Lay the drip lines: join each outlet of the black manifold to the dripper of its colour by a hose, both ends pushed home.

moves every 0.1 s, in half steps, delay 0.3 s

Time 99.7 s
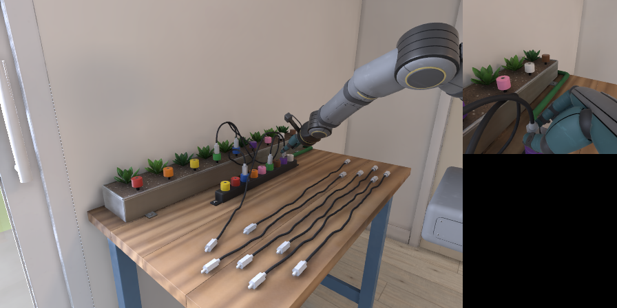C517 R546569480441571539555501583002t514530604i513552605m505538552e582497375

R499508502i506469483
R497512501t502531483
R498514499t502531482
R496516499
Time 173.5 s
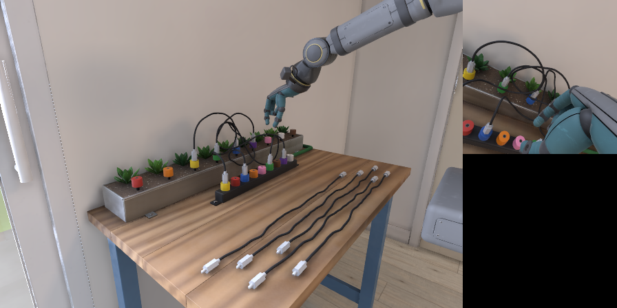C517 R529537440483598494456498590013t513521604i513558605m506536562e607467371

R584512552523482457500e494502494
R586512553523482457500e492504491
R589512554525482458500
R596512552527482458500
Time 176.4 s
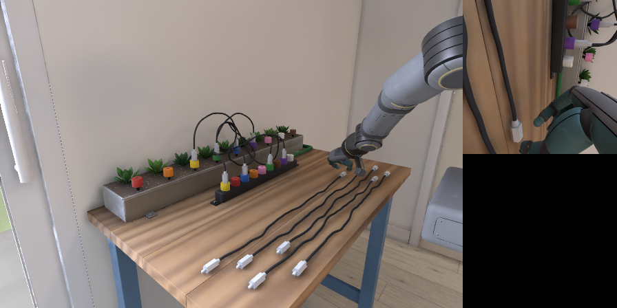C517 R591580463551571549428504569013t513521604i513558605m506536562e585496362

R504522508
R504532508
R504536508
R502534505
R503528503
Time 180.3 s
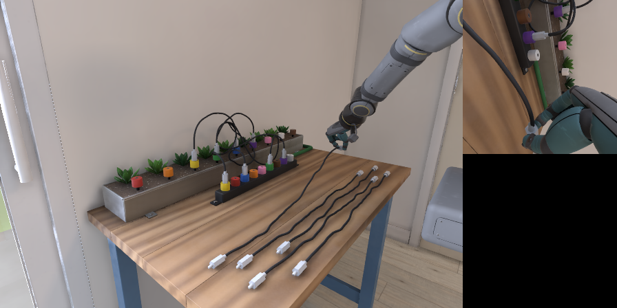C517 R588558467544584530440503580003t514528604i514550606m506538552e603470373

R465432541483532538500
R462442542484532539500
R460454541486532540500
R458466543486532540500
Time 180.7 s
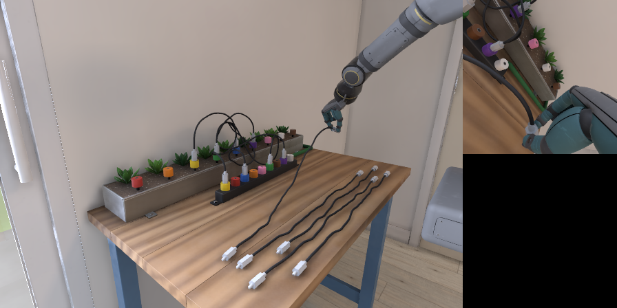C517 R583545472531594514454502589003t513528604i513550606m506538552e611464381

R459476539488532540500t500514495
R460484537490532541500t501516494i503485494
R462490536493532540500t501514495i502487495
R463494534495534540500t501516494i502485494
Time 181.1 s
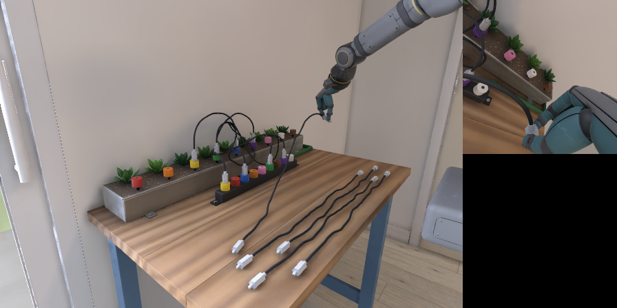C517 R576539478513599502469502595003t513528604i513550606m506538553e611465387

R462496536496534541500t501518493i502483493
R460496537498532542500t501516495i503485495
R455496539500532542500t501513496i502487496
R452496543502532543500t501512496i502489496
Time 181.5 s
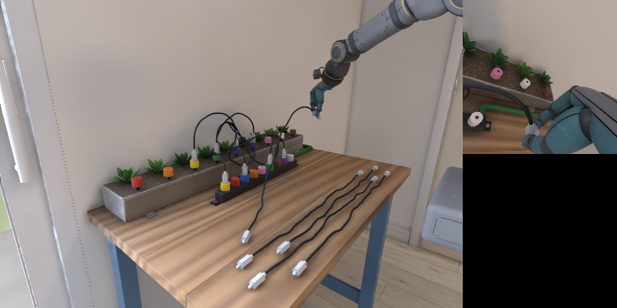C517 R570537483494600498484501599003t513529604i513550606m506538553e609466390

R446498545503532541500i502488496
R443496550505532542500t501514495i502485495
R439498553507532542500t501517494i503483494
R435500554507534541500t502519492i504481492
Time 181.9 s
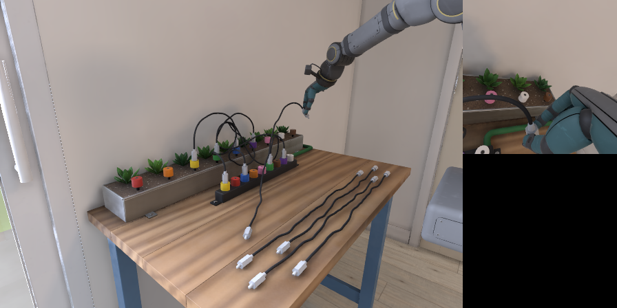C517 R562536489469595501504500600003t513529604i513551606m506538553e606469394

R430504556509534541500t502521491i504479491
R427512559512532540500t502523490i501476489
R427536559512530538500t506523489i496476488
R432562557514528534500t509523490i501476488
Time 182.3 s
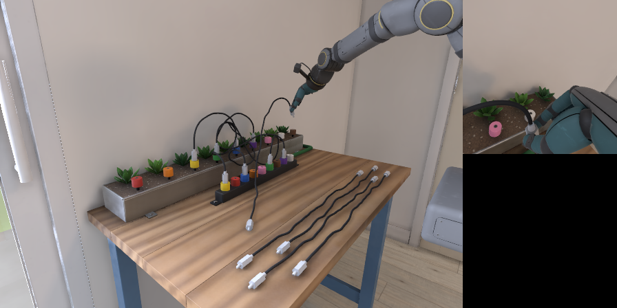C517 R551536498450586510521500598002t513530604i521549606m506538553e599475398

R447584543511520525500
R467592529
R484582516i504477490
R496566507t503519493i503484494
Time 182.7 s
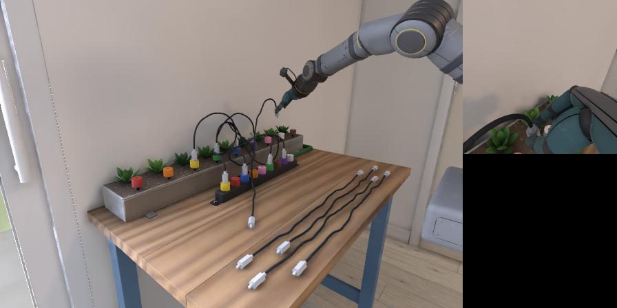C517 R540541507438574525537500593002t511530604i514550606m506538553e591488402

R499542504t500512496i501491497
Ri501490497
R500510500
Ri502488496
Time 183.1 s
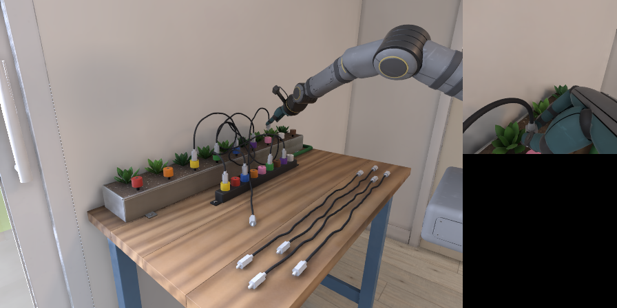C517 R536553510435571528540500592002t517530604i513550606m506538553e588495405

hold
hold
hold
hold
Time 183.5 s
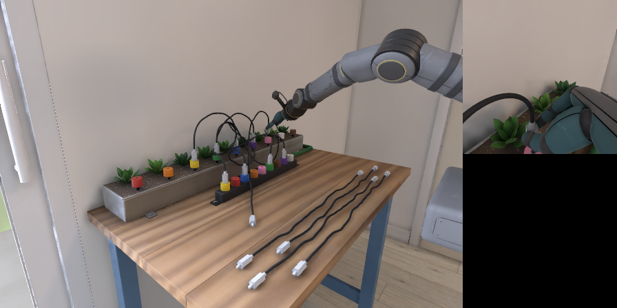C517 R536555510435571528540500592002t516530604i513551606m506538553e588495405

R502498501t498511496
hold
hold
R502498501
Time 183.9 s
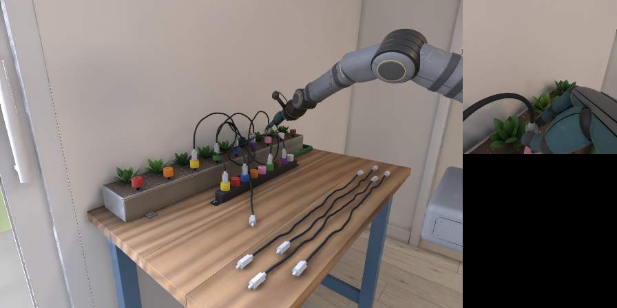C517 R536555510435571528540500592002t516530604i513551606m506538553e588495405

hold
R502500501502500501500
R501500498506500500500
R501502496511500499500
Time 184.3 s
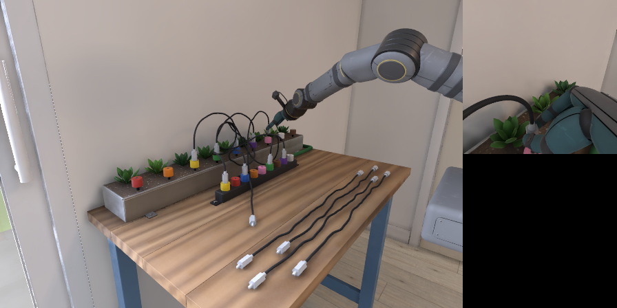C517 R537555510435571528540500592003t514529604i513551606m506538553e588495405

R501502496513500498500
R501502498513500498500
hold
hold
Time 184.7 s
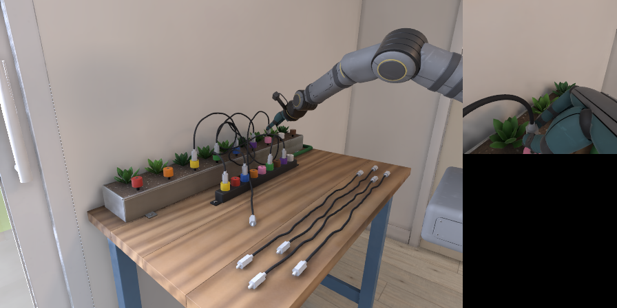C517 R537555509435570531540496592003t514529604i513551606m506538553e588495404

R500500500
hold
hold
hold
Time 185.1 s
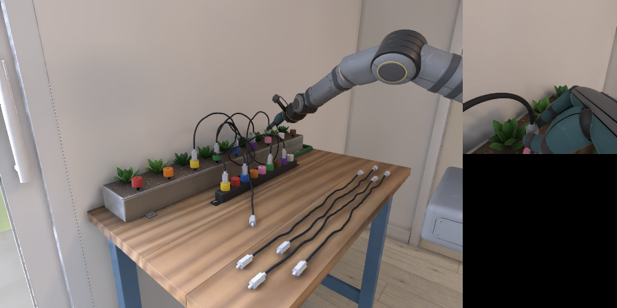C517 R537556510436569534540492591003t514529604i513551606m506538553e587496403

R501502498
R501506498
R501508498
R501508498
R500508500
R500508500
R500508500
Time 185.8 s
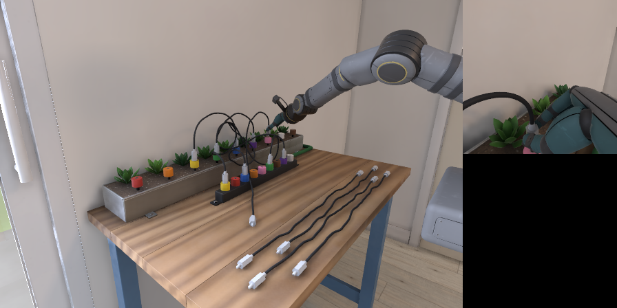C517 R536557509436569534540492591003t514529604i513551606m506538553e587496403

R500508500
hold
Rt499513496i502487496
Rt499515494i502485494
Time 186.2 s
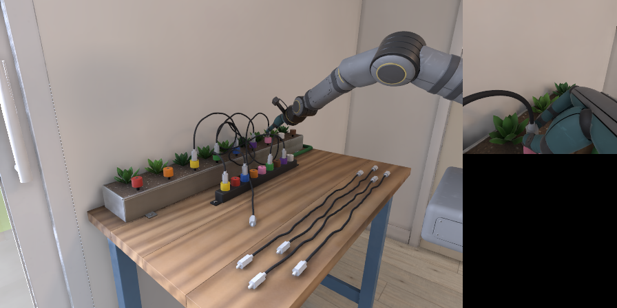C517 R536558509436569534540492591003t514529604i513551606m506538553e587497403

Rt499518493i503482493
Rt500520492i504480492
Rt500522491i504478491
Rt501527486i505472486
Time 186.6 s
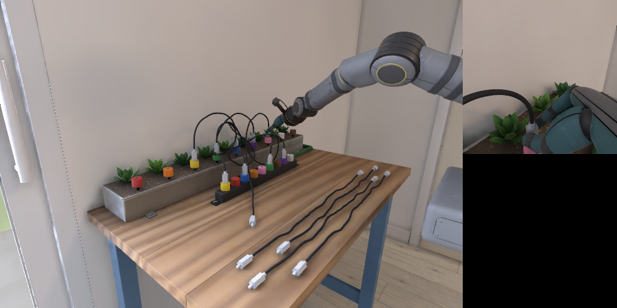C517 R536558509436569534540492591002t515530604i513551606m506538553e587497403

R500506500t502532482i507467481
R500508500i507466480
R498512499
R498514499t502531482
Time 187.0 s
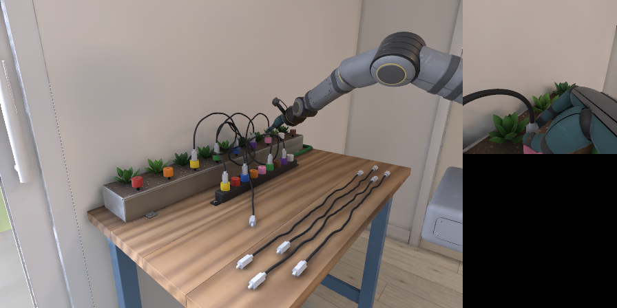C517 R536558509436569534540492591001t515531604i514551606m506538553e586497403

R496516499
R497518497
R495520496
R495520496
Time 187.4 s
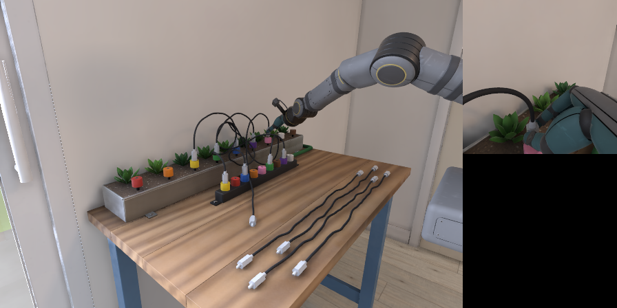C517 R536558509436568535540491591000t515532603i513551606m506538553e586498403

hold
R497518497
R497518497496500499500
Ri507464479
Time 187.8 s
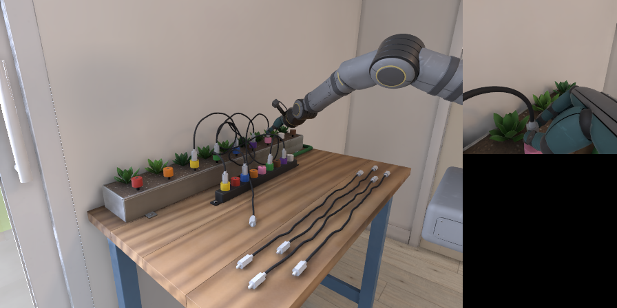C517 R536559509436568535540491591000t515532603i513551606m506538553e586498403

hold
hold
R500508500
R501502503t501524488i505471486
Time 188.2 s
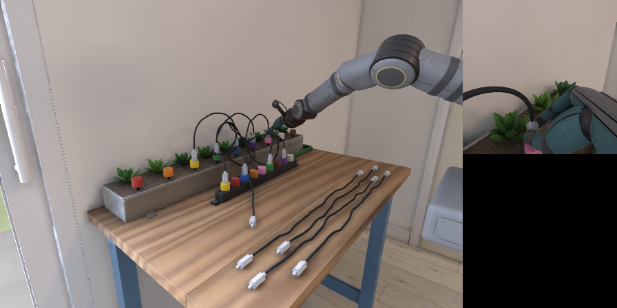C517 R536559509436568535540491591000t515532603i514552606m506538553e586498403

R503500503t500508497i501490497
Rt500499500i500501500
Rt500499500i500501500
Rt500499500i500502500
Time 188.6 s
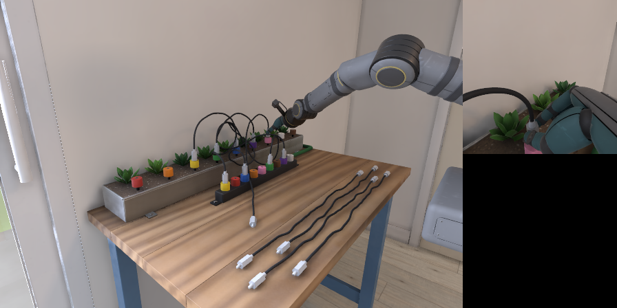C517 R536559509436568535540491591000t515532603i513552606m506538553e586498403

Rt500499500i500502500
Rt500495500i500504499m500500501
R500500500t499494500i500503499m500499505
Rt498494500i499501499
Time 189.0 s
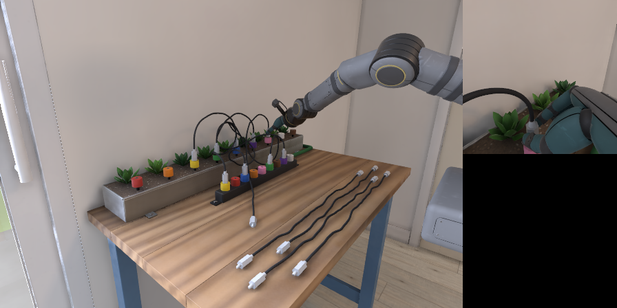C517 R536559509436569534540492591004t515529604i513554606m506538553e586498403

Rt498497501m499500505
R502498501m499500505
R501490503497500501500i500499500
R503482503m500499503
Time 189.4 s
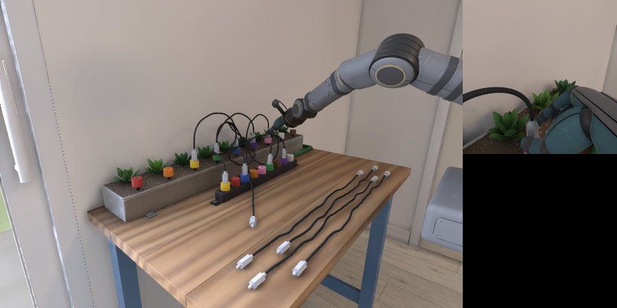C517 R536560509436569534540492591011t514524604i513557605m506537557e586498403

R502476505495500502500m500500502
R502474505i500499500
hold
R501488503497500501500
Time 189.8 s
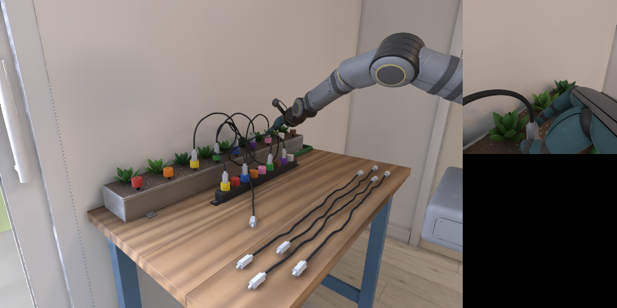C517 R536558509436569533540493591011t513523605i513556605m505536561e587496404

hold
hold
hold
R502500501
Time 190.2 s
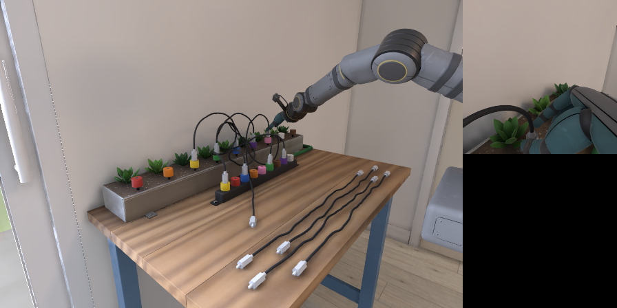C517 R536555509435569532540495592011t513523605i513556605m505536562e588495404

Rt500504500i500497500
Rt500506500i500495500
Ri500495500
Rt500506500i501494500
Rt500506500i501494500
